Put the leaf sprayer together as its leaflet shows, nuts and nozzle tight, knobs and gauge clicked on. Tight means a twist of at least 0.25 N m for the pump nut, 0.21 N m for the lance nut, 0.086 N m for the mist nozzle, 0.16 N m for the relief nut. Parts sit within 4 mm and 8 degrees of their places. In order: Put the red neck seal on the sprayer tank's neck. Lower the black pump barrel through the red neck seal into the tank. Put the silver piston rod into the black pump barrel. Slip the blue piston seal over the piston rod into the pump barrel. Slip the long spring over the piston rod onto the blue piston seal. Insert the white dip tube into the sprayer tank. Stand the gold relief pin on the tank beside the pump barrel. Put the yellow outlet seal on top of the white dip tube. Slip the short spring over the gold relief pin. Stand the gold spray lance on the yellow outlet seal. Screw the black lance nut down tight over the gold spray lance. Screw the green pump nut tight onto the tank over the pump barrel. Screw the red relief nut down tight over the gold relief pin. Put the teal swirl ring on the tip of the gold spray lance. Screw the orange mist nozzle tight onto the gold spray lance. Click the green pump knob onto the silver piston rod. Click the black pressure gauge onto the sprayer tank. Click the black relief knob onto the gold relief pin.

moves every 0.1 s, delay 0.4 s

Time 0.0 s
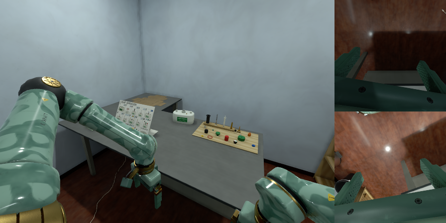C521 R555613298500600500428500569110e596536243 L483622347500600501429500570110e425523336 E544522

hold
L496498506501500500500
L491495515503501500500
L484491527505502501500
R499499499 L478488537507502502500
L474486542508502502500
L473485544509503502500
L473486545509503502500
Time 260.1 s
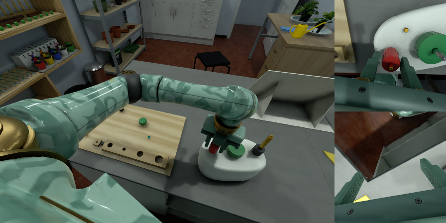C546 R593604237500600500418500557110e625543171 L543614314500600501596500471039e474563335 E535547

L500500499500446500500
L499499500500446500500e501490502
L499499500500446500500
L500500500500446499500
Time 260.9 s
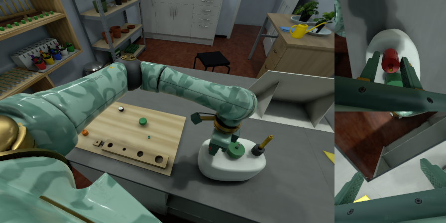C546 R593604237500600500418500557110e625543172 L543615314500600501522499597039e475553338 E535547

L499500499500446500500e502491501
L500499500500446499500
L500499500500446499500
L499499500500446500500
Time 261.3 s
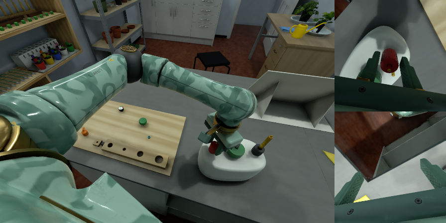C546 R593604237500600500418500557110e625543172 L542615314500600500444499583039e476547338 E535547

L499500500500450500500
L500500500500469500500
L500499500500489500500
hold
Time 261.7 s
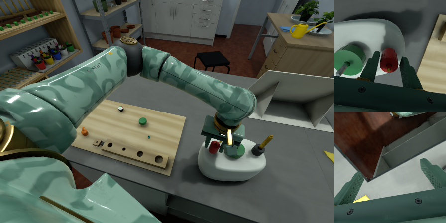C546 R593604237500600500418500557110e625543171 L542614314500600500401500516039e477542339 E535547

hold
L499500499500500500461
hold
hold
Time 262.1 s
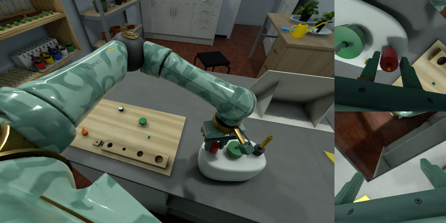C546 R593604237500600500418500557110e625543171 L543614314500600500401500488039e478540338 E535547

hold
L500500500500502500500
L500501500500509500500
L500502500500518500500
L500502500500533500500
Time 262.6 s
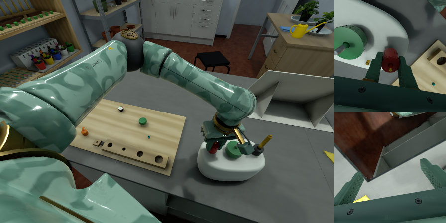C546 R593604237500600500418500557110e625543171 L542614314500600500401500488029e478540338 E535547

L500502500500546500500
L500502500499553500500e496517500
L500502500499554500500
L500502500500554500500
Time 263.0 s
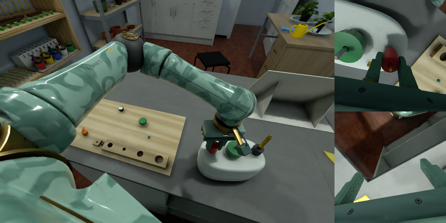C546 R593604237500600500418500557110e625543171 L543614314500600500400500508029e478542339 E535547

L501502500500555500500
L501501500500554500500
L500501499500554500500
L500501499500554500500e498516498
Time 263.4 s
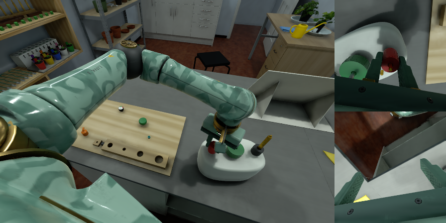C546 R593604237500600500418500557110e625543171 L542614314500600500434500576029e476548339 E535547

L500501499499555501500
L500501500500554501500
L500501500500554500500
L500500500500553500500
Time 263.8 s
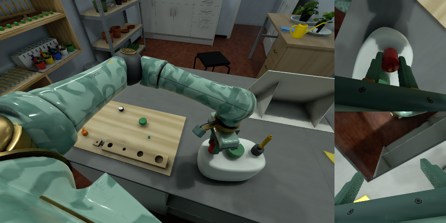C546 R593604237499600500418500557110e625543171 L542615314500600501509499600029e475553338 E535547

L500500499500553501500
L500500499500554501500e500514495
L500500500500552501500
L500500500500541500500
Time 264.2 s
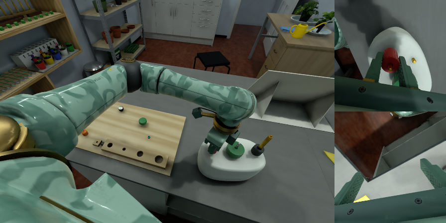C546 R593604237500600500418500557110e625543171 L542615314500600500579500562029e474558337 E535547

L500500499500530500500
L500500499500517501500
hold
hold
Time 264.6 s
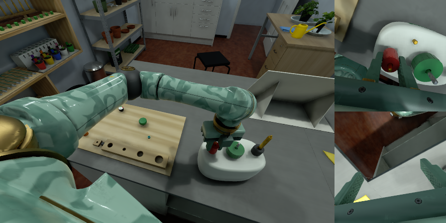C546 R593604237500600500418500557110e625543172 L543615314500600500599500489029e474563336 E535547

L499503499
L499505499500502500500
L499506499500507500500
L499506499500512501500
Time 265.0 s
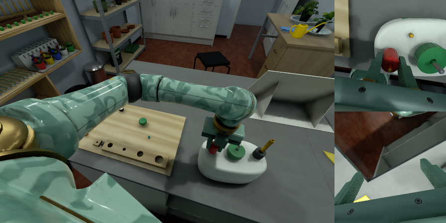C546 R593604237500600500418500557110e625543171 L543615314500600500595500469029e474564335 E535547

L499506499500515501500
L499506499500515500500
L499506499500510500500
hold
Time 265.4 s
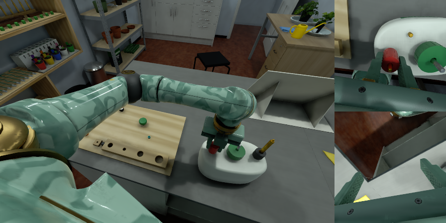C546 R593604237500600500418500557110e625543172 L543615314500600500592500461029e474565335 E535547

L499506500
hold
L499505500
L499503500
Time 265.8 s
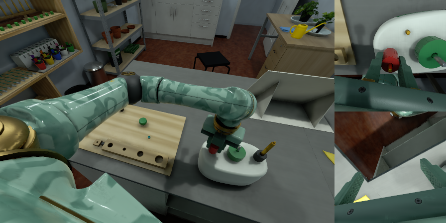C546 R593604237500600500418500557110e625543172 L543615314500600500586500449029e474565335 E535547

L499501500
L499500500
hold
hold
L499500500500500501510
L499500500500500501509
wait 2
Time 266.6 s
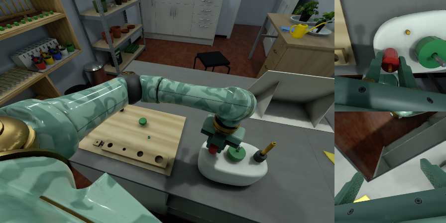C546 R593604237500600500418500557110e625543172 L543615314500600500586500448029e474565335 E535547

L500496500
L500490500
L500480500
L499470499
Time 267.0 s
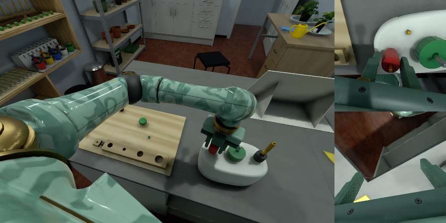C546 R593604237500600500418500557110e625543171 L542615314500600500586500448038e474565335 E535547

L494467502500498500500
L486469507500495500500
L475484512500492500500e475490509
L465505517500489500500
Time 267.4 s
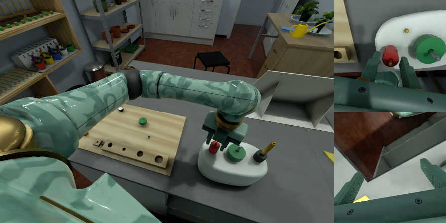C546 R593604237500600500418500557110e625543171 L542607314500600500586500448038e475559337 E535547

L460520520499488500500
L458526521499488501500
L459526520500488501500
L460526520500488500500
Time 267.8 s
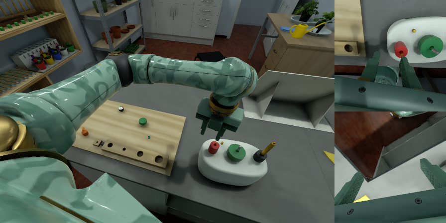C546 R593604237499600500418500557110e625543172 L533601319501600501591500459038e464554341 E535547

L460526520500488500500
L459526520500488500500
L459526520500488500500
L459526520500488500500
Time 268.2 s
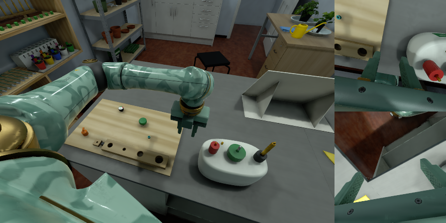C546 R593604237499600500418500557110e625543171 L515612328500600500597500476038e444560340 E535547

L460526520500488501500
L460526520500487500500
L464526518500488500500
L473525513500491500500
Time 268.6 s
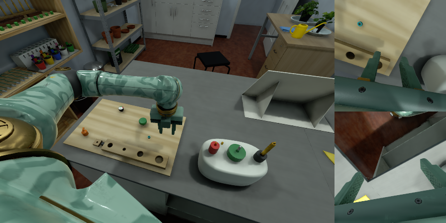C546 R593604237499600500418500557110e625543171 L497624337500600500600500494038e425563334 E535547

L483521508500493500500
L494515502501496500500
L499509500501498500500
L500503500500499500500
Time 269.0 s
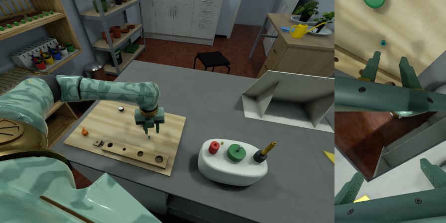C546 R593604237499600500418500557110e625543171 L482635345500600500599500511038e414562329 E535547

hold
hold
hold
L500505498500500500487
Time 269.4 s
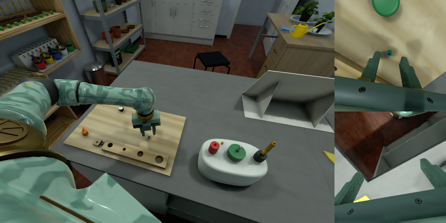C546 R593604237500600500418500557110e625543171 L480640345500600500599500515038e413564328 E535547

L499512497
L499515498
L499515499
L499511499
L500507499
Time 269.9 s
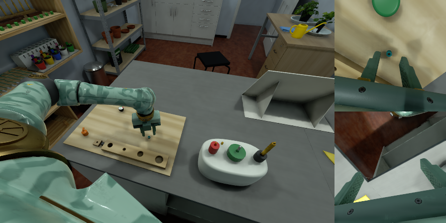C546 R593604237500600500418500557110e625543172 L480641345500600500599500515025e413565328 E535547

hold
L500502500
hold
hold
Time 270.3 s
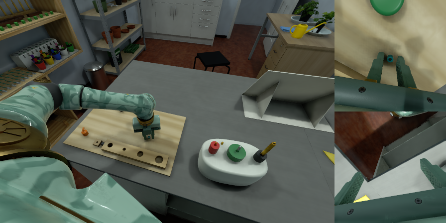C546 R593604237500600500418500557110e625543172 L479647345500600500599500515025e414567328 E535547

L500501500
L500500500
hold
hold
L500500500500500500475
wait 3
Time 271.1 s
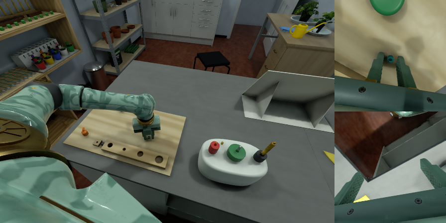C546 R593604237500600500418500557110e625543172 L479647345500600500599500515025e414567328 E535547

L500499500
L500497500
L500494500
L500490499
L502486498
L507482497500498500500
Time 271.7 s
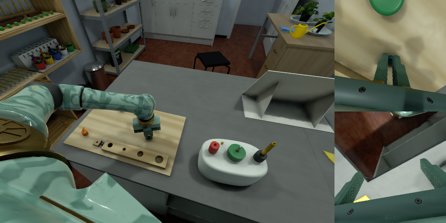C546 R593604237500600500418500557110e625543171 L479647345500600500599500515010e414567328 E535547

L518478494500496500500
L530475489500496500500
L539473485500495500500
L542473484500494501500
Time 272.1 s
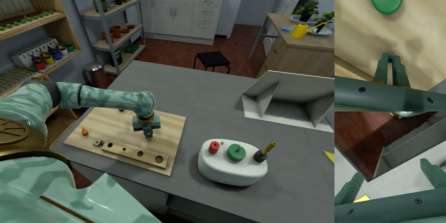C546 R593604237500600500418500557110e625543171 L480642344500600500599500516010e414565328 E535547

L542474484500494501500
L542473484500495500500
L543472483500495500500
L543473484500494500500
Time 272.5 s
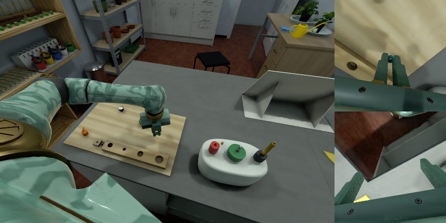C546 R593604237500600500418500557110e625543172 L494631339500600500597500523010e425565334 E535547

L543473484500494500500
L541474484500495500500
L542473483500495499500
L543472483500494499500
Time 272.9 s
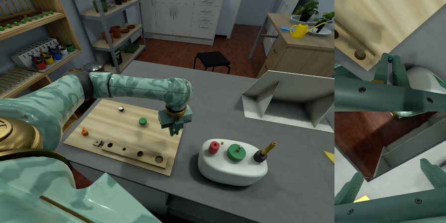C546 R593604237500600500418500557110e625543172 L513619332500600500595500531010e444563339 E535547

L543472484500494500500
L542473484500494500500
L543473483500494499500
L543474483501495499500
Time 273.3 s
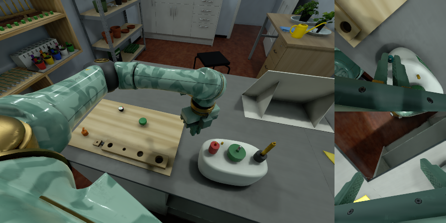C546 R593604237500600500418500557110e625543172 L532607325500600500592500539010e464555340 E535547

L543474484501495499500e542483482
L542474484500494499500
L542475484500494499500
L543475484500495499500
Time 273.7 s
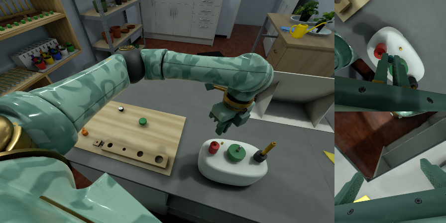C546 R593604237500600500418500557110e625543172 L551596318499600500588501548010e484545335 E535547

L540486485500495499500
L531506488501495499500
L520518493501496499500
L509519497
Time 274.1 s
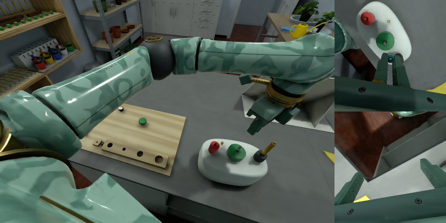C546 R593604237500600500418500557110e625543171 L570584311499600500584501555010e502536324 E535547

L501513500500499499500
L499506500
hold
hold
